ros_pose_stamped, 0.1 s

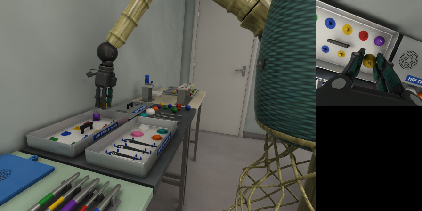R 796 -151 107, 13 -2 -99, -11 -99 0, 32. Base. Camera 403 613 320, 17 -95 -25, -98 -18 4
pose: {position: {x: 0.7964, y: -0.1513, z: 0.1073}, orientation: {x: 0.997, y: -0.053, z: 0.065, w: 0.004}}
gripper: {position: 0.0323}
base: {forward: 0.0000, left: 0.0000, turn_left: 0.000}

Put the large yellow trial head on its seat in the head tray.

pose: {position: {x: 0.8287, y: -0.1111, z: 0.1064}, orientation: {x: 0.996, y: -0.052, z: 0.067, w: 0.003}}
gripper: {position: 0.0309}
